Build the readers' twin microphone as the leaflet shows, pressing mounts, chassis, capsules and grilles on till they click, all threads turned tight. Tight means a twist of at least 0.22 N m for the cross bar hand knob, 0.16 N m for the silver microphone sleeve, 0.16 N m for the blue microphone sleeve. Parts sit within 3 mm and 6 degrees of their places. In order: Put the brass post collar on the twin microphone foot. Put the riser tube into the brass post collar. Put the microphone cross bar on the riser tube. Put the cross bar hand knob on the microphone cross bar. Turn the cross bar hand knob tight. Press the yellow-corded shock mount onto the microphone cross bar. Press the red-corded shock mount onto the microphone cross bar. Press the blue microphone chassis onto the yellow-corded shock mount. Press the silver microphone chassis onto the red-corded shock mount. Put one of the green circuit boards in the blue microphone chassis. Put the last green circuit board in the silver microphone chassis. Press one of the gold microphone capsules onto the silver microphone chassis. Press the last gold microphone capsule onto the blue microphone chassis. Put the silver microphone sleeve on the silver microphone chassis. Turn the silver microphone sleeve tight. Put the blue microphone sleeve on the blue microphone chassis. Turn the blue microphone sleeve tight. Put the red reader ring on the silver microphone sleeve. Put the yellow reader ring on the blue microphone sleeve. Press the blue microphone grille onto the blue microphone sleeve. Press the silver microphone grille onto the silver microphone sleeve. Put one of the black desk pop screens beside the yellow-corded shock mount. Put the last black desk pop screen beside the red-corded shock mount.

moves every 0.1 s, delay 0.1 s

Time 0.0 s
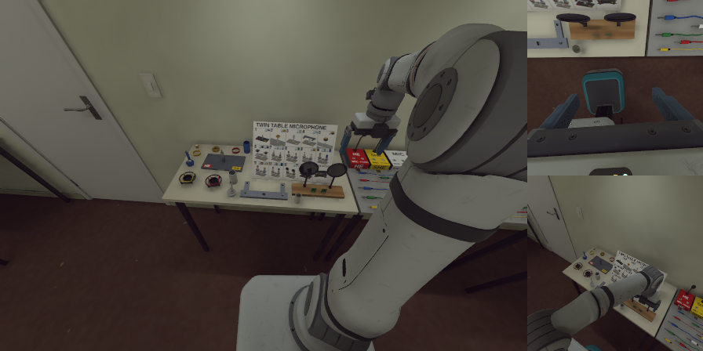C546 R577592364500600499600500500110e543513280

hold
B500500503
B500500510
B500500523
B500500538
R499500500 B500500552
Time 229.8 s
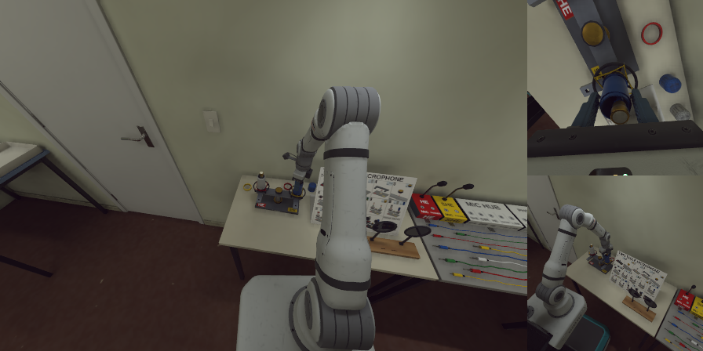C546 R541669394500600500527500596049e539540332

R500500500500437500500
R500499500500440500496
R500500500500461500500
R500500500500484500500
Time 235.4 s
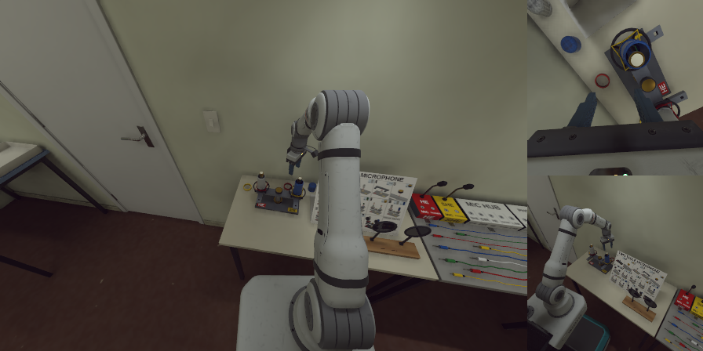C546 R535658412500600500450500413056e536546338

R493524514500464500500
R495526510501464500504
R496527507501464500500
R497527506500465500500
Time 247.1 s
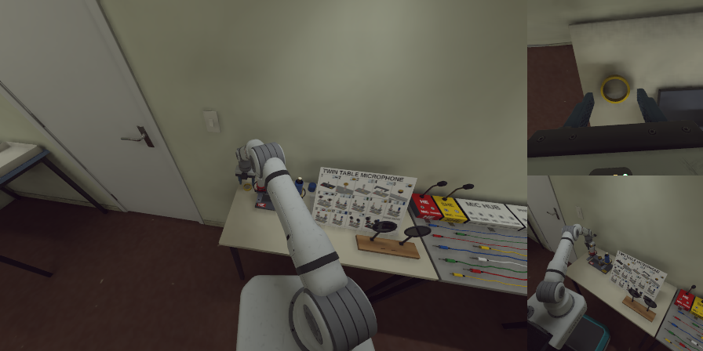C546 R473704424500600500599500485065e500591354

R500516500
R500511499
hold
hold
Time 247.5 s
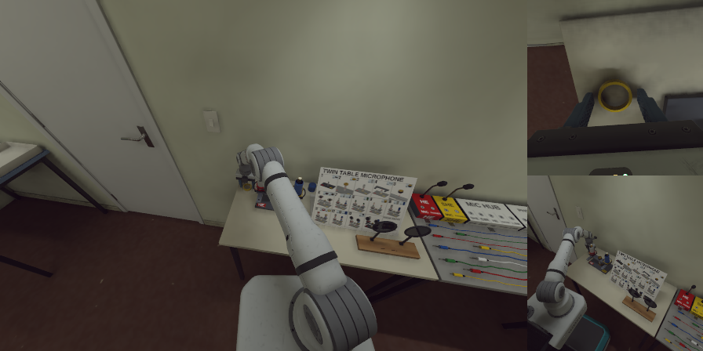C546 R473708424500600500599500485065e500594354

R500499500500501500476
hold
hold
hold
hold
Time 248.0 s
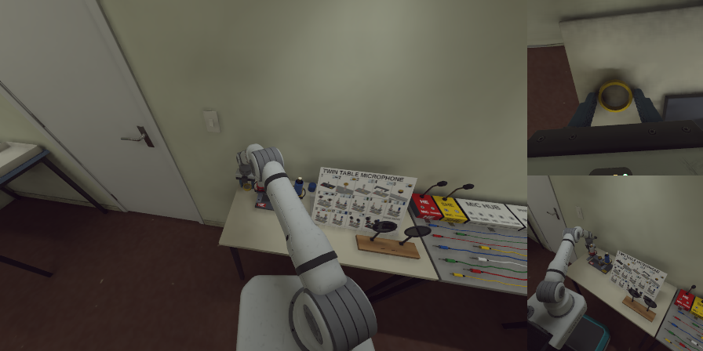C546 R473708424500600500599500484050e500594354

hold
hold
hold
R501488500
R503475500
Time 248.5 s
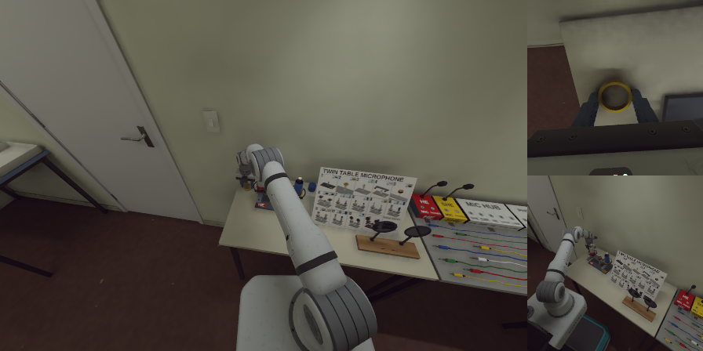C546 R473707424500600500599500484049e500593354

R508458499500499500500
R515449498
R524445498499499500500
R531448496
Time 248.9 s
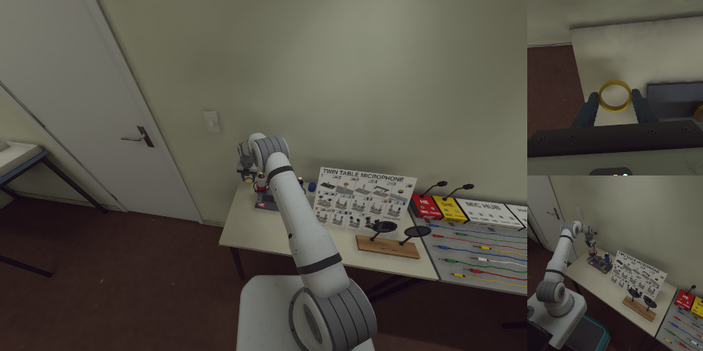C546 R478688424500600500599500485049e505577351

R536452492499499500500
R540455490500499500500
R543459486
R545462484500499500500
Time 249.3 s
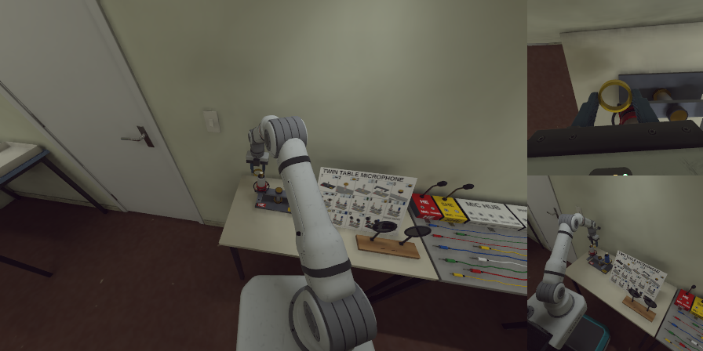C546 R494670420500600500599500486049e515559345

R546465480
R547468477499499499500
R547472473499499499500
R547476471
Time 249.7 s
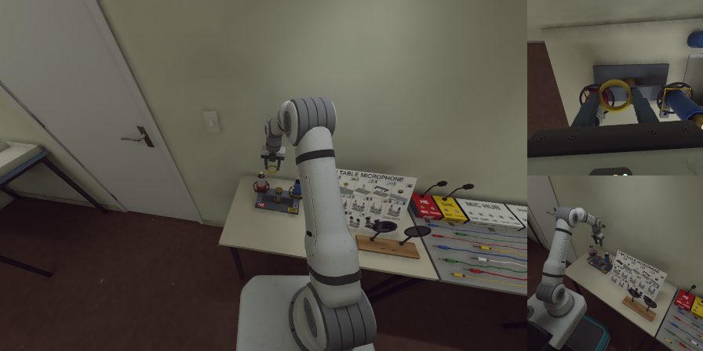C546 R513656412500600500599500488049e525544335

R548480469500498500500
R549484469
R547489470
R541494474500499499500
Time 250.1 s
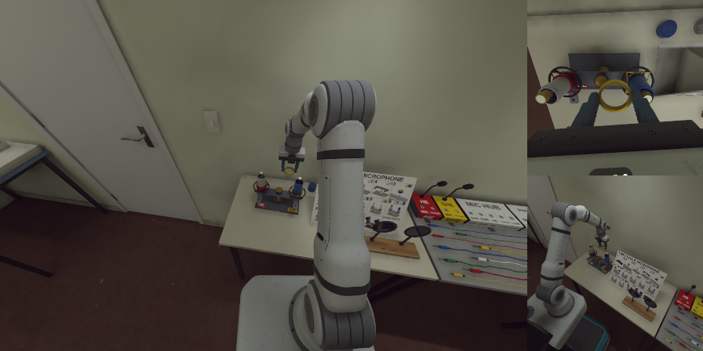C546 R533649399499600500599501490049e535534325

R528504481502499499500
R515512490504499499500
R506519496506500499500
R502520499507500499500
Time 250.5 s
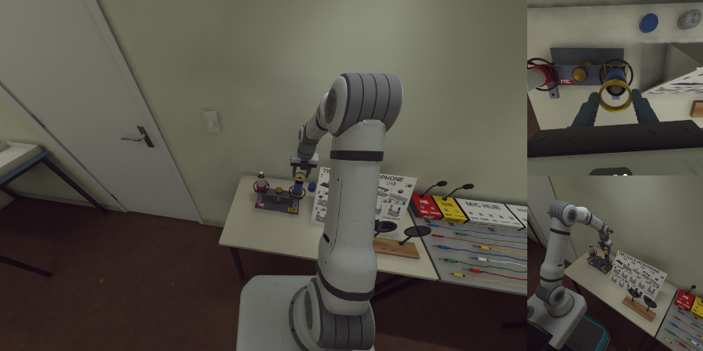C546 R541653394500600505600500491049e539531322

R500514499505500499500
hold
R499500500501500500500
R500500500
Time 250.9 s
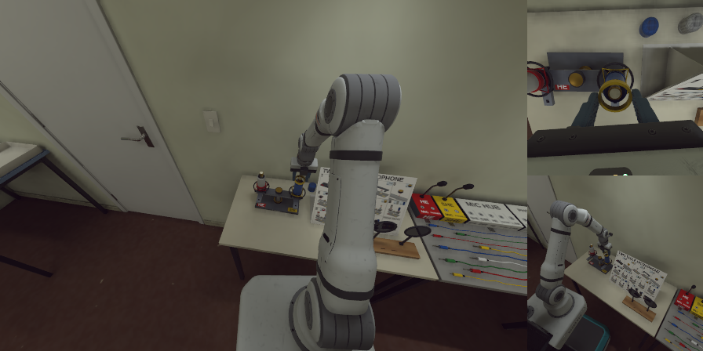C546 R541657394501599510600500491049e538532322

hold
hold
hold
R500503500
R500507500
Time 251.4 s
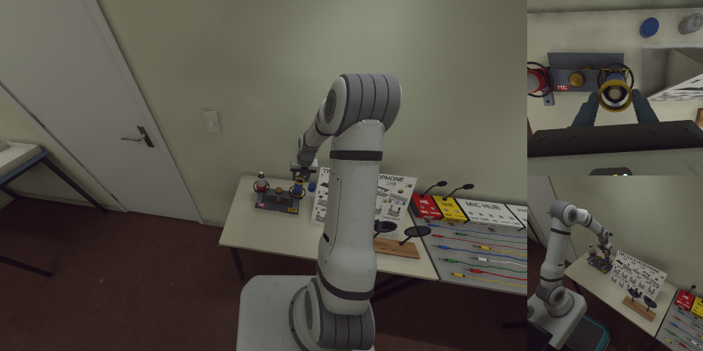C546 R541657394501599510600500491049e538532323

R500508500
R500506499
R500504499
R500503499
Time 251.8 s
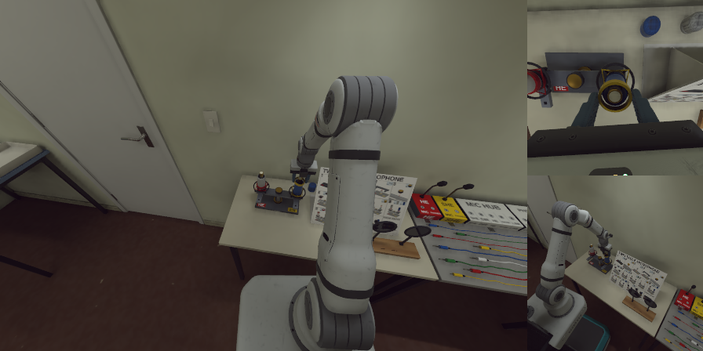C546 R541660394501599510600500491049e539533324

R500502501
R500502502
R500503501
R500504500
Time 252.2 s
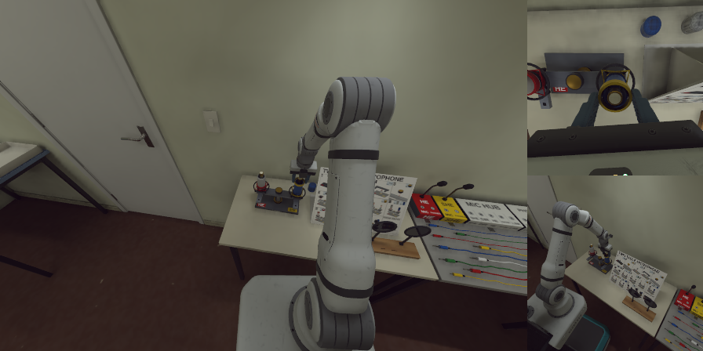C546 R541661394501599510600500491049e539534325

R500503500
hold
hold
hold
R500505500495500501500
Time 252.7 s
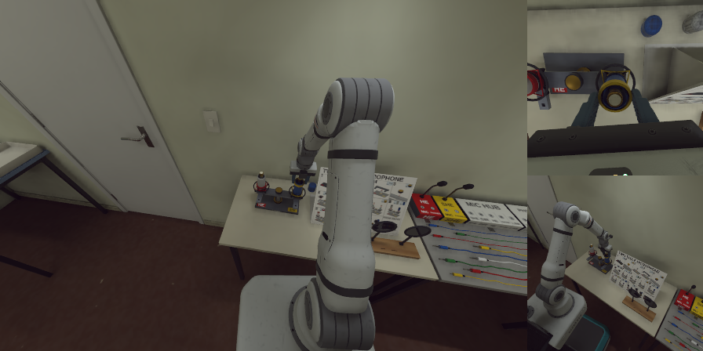C546 R541662394501599510600500491049e539534325

R500511500491500501500
R500519501491500501500
R500523501
R500525500
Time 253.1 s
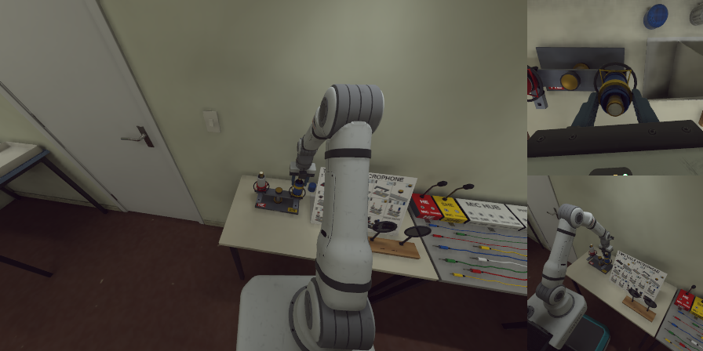C546 R541669394500600500600500491049e539540332

R500524500500500500500
R500519500
R500512500
R500505500
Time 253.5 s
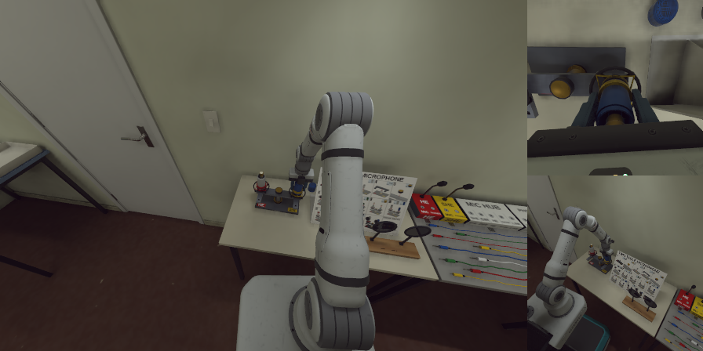C546 R541677394500600500600500491049e539544336

hold
hold
R500500500500500500510
hold
hold
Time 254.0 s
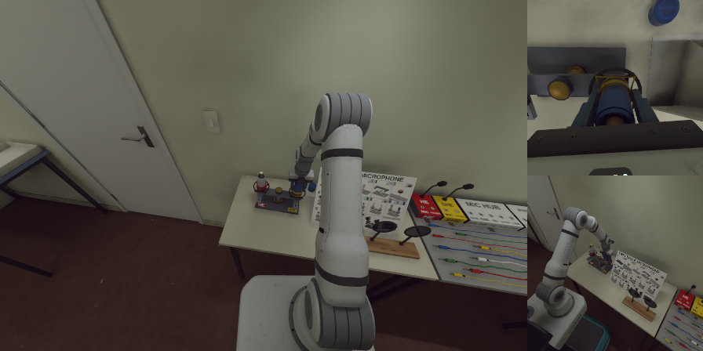C546 R541677394500600500600500491055e539545337

hold
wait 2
R500490500
R500477500
R500461500
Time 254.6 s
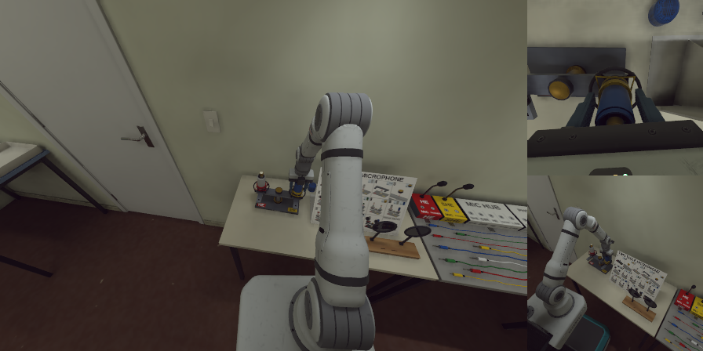C546 R541675394500600500600500491059e539542334

R500454499
R500460502500501500500
R501474506499502500500
R504494517499505500500
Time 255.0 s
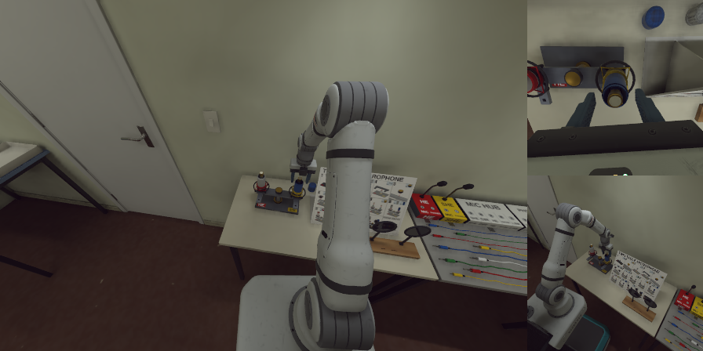C546 R541658395500600500600500490059e539535327

R508510528499508500500
R513523535499510500500
R517529537499512500500
R521532533499512500500
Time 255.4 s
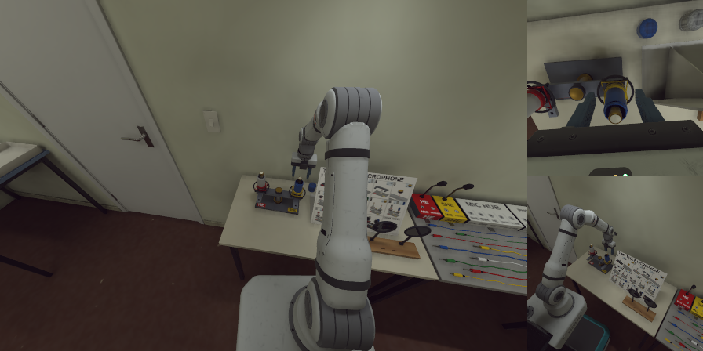C546 R545663406500600498598500479059e541546338

R523532528500513500500
R527532522502514500500
R530532517503515499500
R534533512503517499500
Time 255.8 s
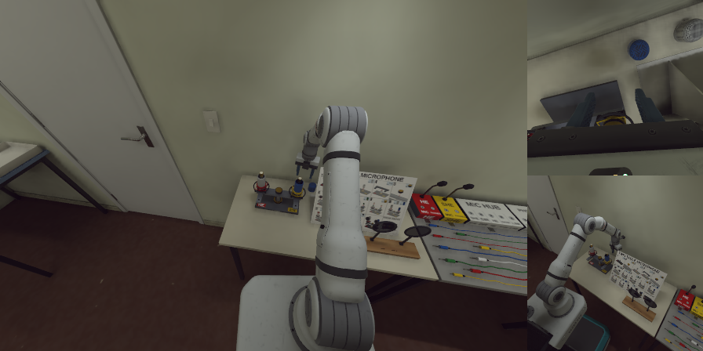C546 R555677417499600498592500460059e547560347

R535534508503518498500
R531530505503516498500
R523522503502512499500
R513511501502507499500
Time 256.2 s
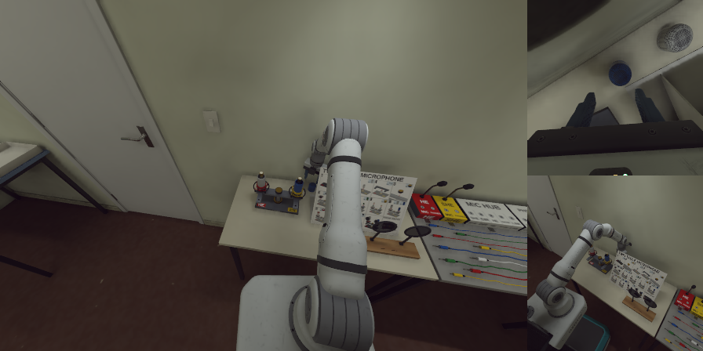C546 R568690420502600502580500440059e554569351

hold
hold
hold
R500508503500498500500
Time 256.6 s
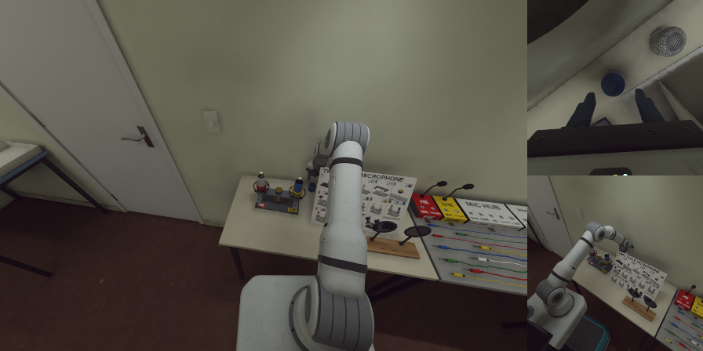C546 R570691420502600503578500437059e555569351

R500516505500497500500
R500525504499497500500
R500527502500498500500
R500526500
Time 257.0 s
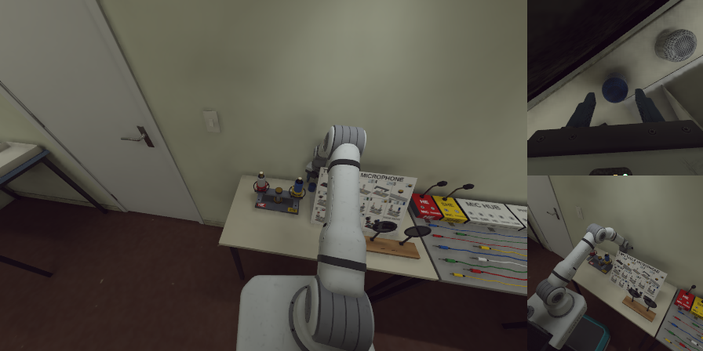C546 R570699422502600502580500440059e555577354

R500521500500499500500
R501512501
R500505500
hold
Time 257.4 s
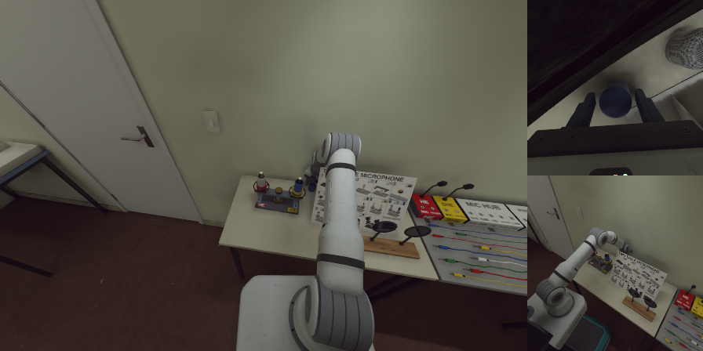C546 R570706422502600502580500441059e556581356

R500499499501500500475
hold
R500500500500500500500
R500500500
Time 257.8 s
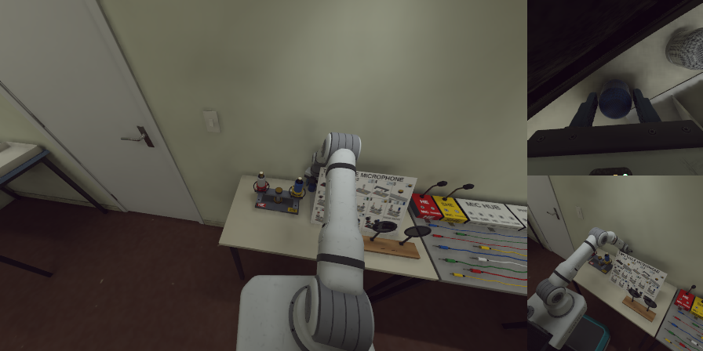C546 R570706422502600503580500441045e556581356

hold
hold
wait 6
R499491498500499500500
R497481497500498500500
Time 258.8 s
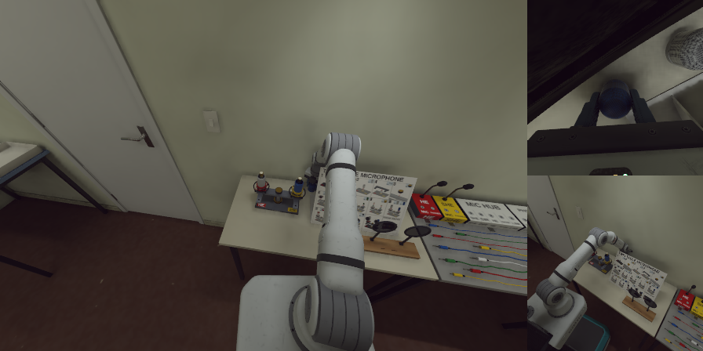C546 R570705422502600503581500441044e555580355

R494469496499495500500
R491462495499492501500
R488455495499490501500
R486451495498489501500
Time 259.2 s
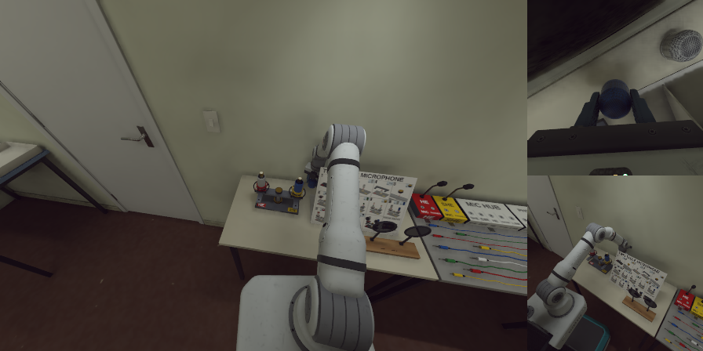C546 R567691420501600502586500449044e553568351

R485449494498488501500
R484450492498488501500
R485453490499489500500
R484458488499491500500
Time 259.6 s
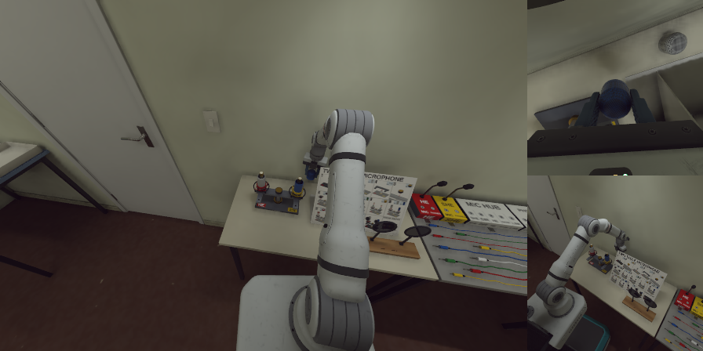C546 R560670417500600500593500464044e549555344

R484462485499493500500
R483465482500494500500
R482468478500495500500
R479471474501497500500
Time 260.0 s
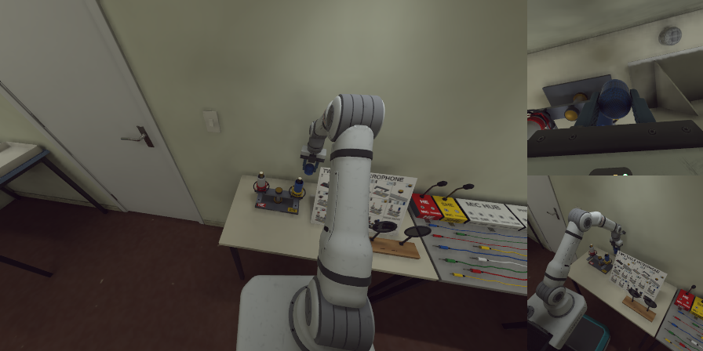C546 R553656410500600500596500473044e545542334

R476475469501498500500
R473480466502498500500
R476487470
R482493477501499500500
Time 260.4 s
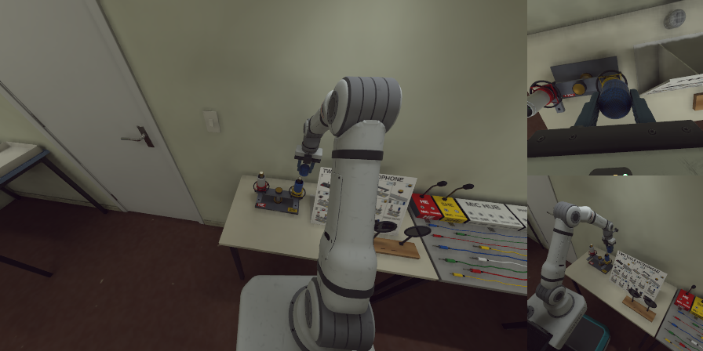C546 R544647398501600503597500475044e540531322

R491498488
R497499496
hold
hold
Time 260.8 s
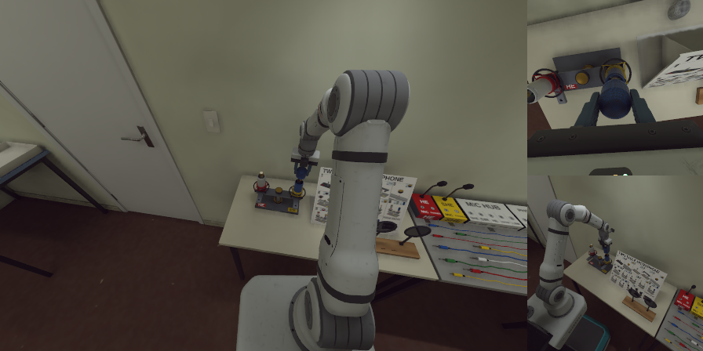C546 R541647394501600503597500476044e538529319

hold
R500508501494500501500
R500517502488500502500
R501523504485500503500
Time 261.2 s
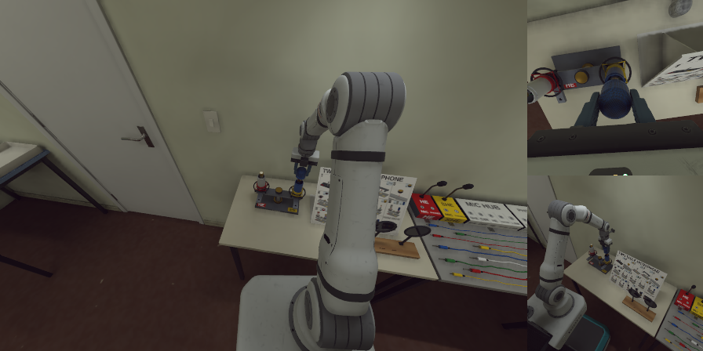C546 R541650395499600495597499476044e539533324

R501522504487500503500
R501515501492500502500
R500510500
R499504498
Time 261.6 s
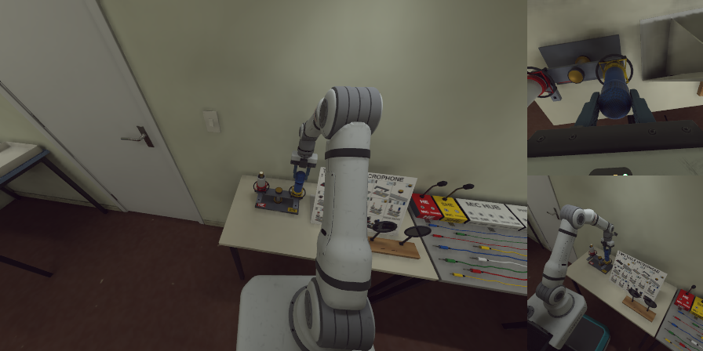C546 R541657395497598483597499476044e540540332

R499502496
R500500497502500499500
R501500498505500499500
R500500498507500499500
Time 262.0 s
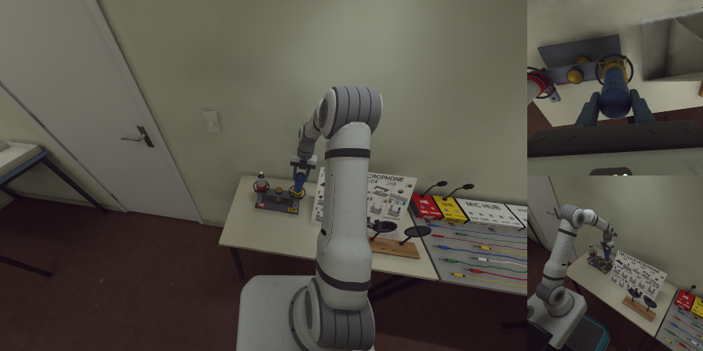C546 R541657395497599486597499476044e540539331

R499501498508500498500
R499502498510500497500
R499503499512500497500
R500506499508500499500
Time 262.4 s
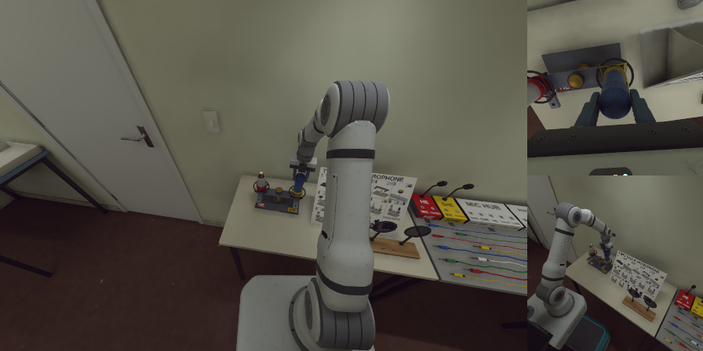C546 R541658394501600500597500476044e539535326

R500510500
R500515501
R500519501
hold
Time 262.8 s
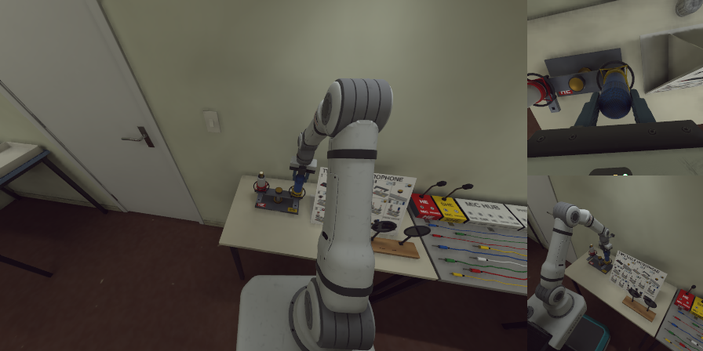C546 R541659395501600504597500476044e539535327

R500518500
hold
hold
hold
R500508500
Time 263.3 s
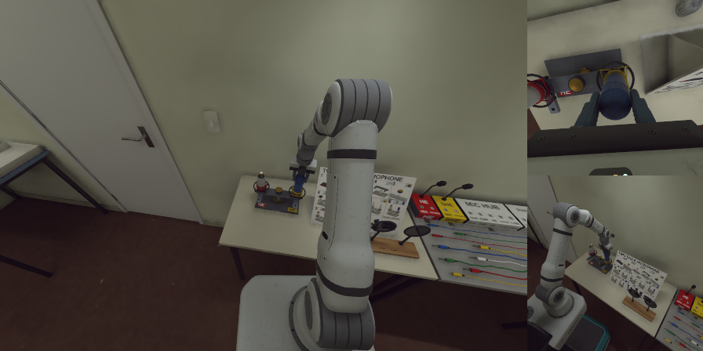C546 R541659395501600504597500475044e539535327

R500500500
R500498500
hold
hold
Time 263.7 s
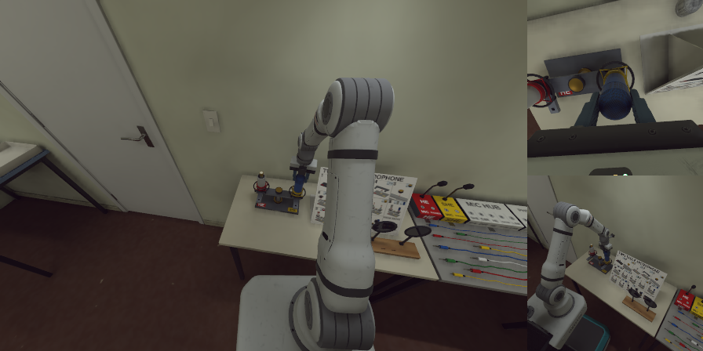C546 R541659394501600504597500476044e539534326

R500498500499500500510
R500498500499500500509
hold
hold
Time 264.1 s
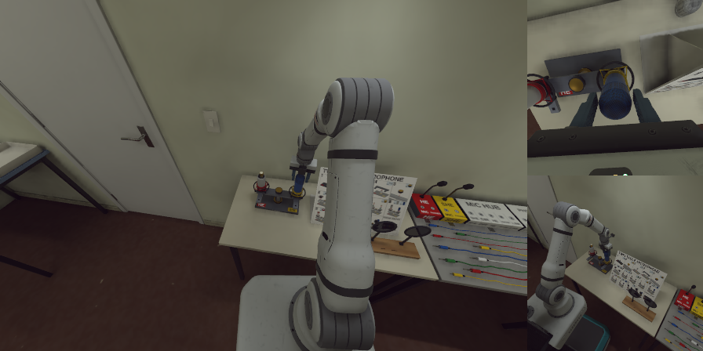C546 R541658394501600503597500475053e539534326

hold
hold
R500490500
R500479500
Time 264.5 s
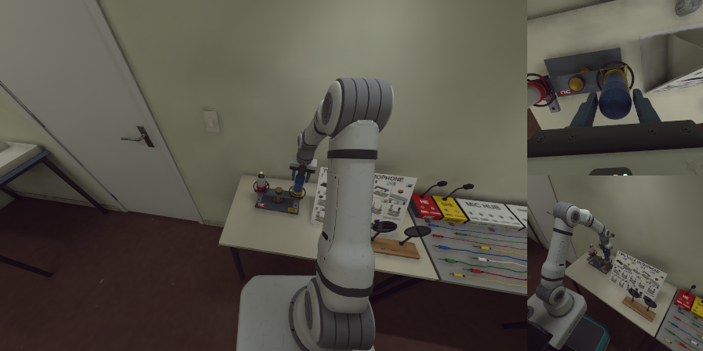C546 R541657394501600503597500476053e539534325

R501472504500501500500
R503475510500502500500
R509488523499505500500
R515503533498508501503
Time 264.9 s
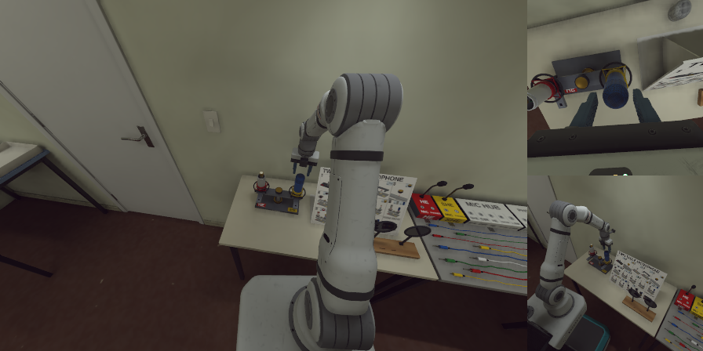C546 R543648399501600503596500472053e539532324

R521517537497510501500
R525525536497510501504
R526530530498511501500
R527532525500513500500
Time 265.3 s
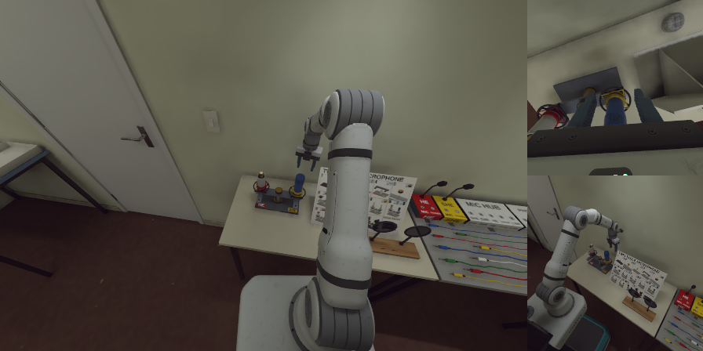C546 R552657413499600498591500459057e544546337

R527532519501514500500
R527532513501516500500
R527533507502517499500
R526532503502519498500
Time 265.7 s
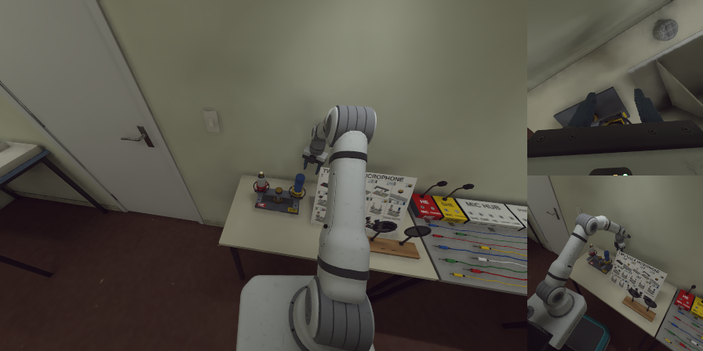C546 R563671419500600499580500440057e550557345

R524528499502519498500
R524525497502519498500
R524523495502519498500
R526521494503519497500
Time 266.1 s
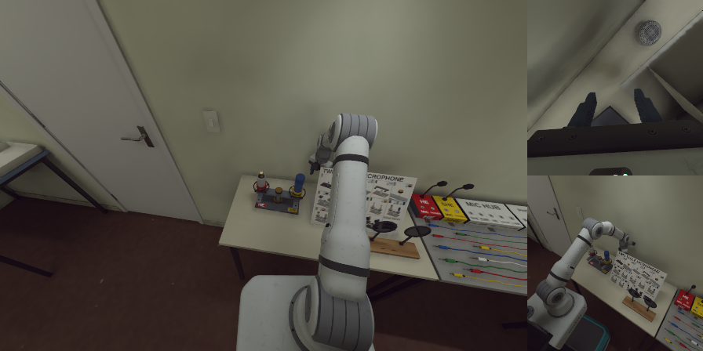C546 R573682418502600501561500420057e556563348

R529520493502519497500
R534519493502517497500
R538516493502513497500
R539512493501509497500
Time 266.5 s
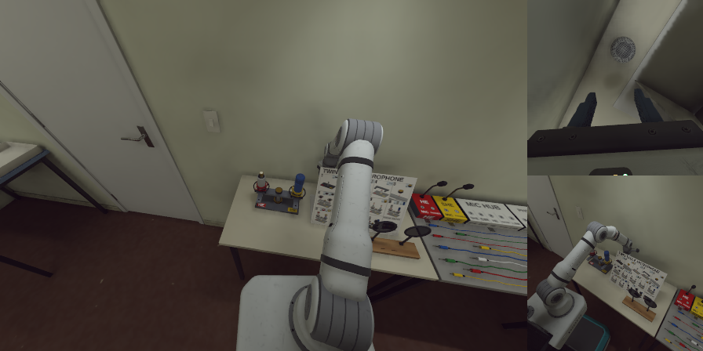C546 R586690416507600503540500408057e562567348

R535507495501505498500
R528505496
R516503497500500499500
R506500499500500499500
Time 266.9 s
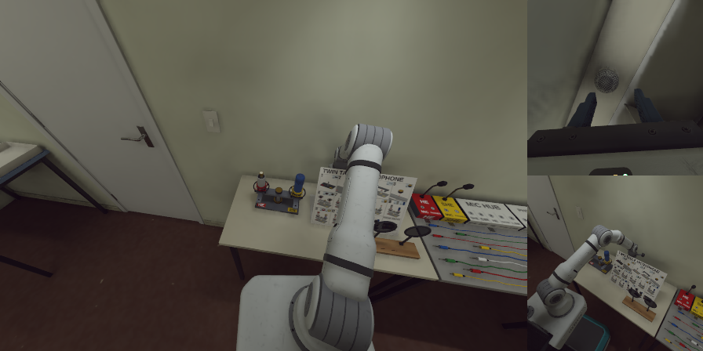C546 R598692414509600503536500407057e568570348

hold
hold
R497504501500494500500
R494507503500488500500
